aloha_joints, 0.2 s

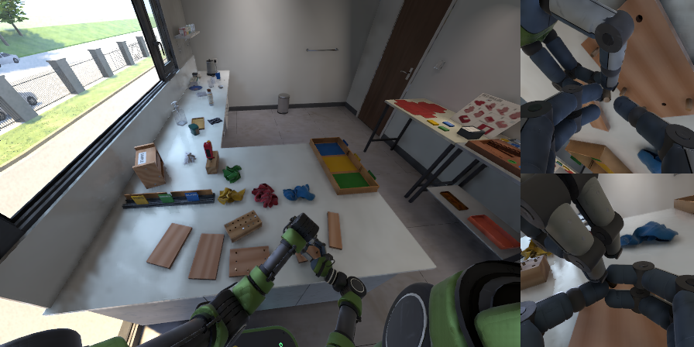R joints 43 -18 89 92 -93 -12, 461 -273 905, 98 17 -4, 16 -98 -13, 0, tips 0 -7 129, 12 7 131, -12 5 129. L joints -52 23 83 -22 -90 -71, 462 -264 932, 7 -54 -84, 62 68 -39, 11, tips 0 15 145, 12 -13 147, -12 -13 147. Torso joints 677. Base. Head -6 43. Camera 115 -10 1688, 72 -7 -69, -10 -99 0
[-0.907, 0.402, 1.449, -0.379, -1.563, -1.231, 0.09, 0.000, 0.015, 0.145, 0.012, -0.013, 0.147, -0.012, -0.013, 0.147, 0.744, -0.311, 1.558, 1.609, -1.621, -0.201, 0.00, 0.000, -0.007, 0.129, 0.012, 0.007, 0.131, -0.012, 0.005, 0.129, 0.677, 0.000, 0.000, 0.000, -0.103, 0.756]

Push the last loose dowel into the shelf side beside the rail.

[-0.908, 0.403, 1.445, -0.380, -1.561, -1.229, 0.01, 0.000, 0.011, 0.145, 0.012, -0.008, 0.147, -0.012, -0.009, 0.147, 0.744, -0.311, 1.558, 1.609, -1.621, -0.201, 0.00, 0.000, -0.006, 0.129, 0.012, 0.002, 0.127, -0.012, 0.004, 0.129, 0.677, 0.000, 0.000, 0.000, -0.103, 0.756]
